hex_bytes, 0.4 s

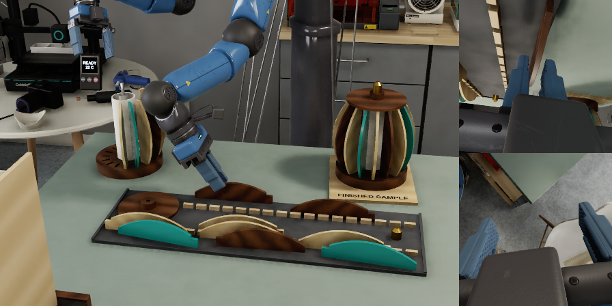R -379 521 1728, 14 85 -51, -66 -31 -69, 94. L -39 680 1268, 53 84 -11, 20 0 98, 17. Base. Camera 1593, -1 43 90, 100 2 0

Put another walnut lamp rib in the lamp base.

80080080080080080000085680088D800800800D17800800800
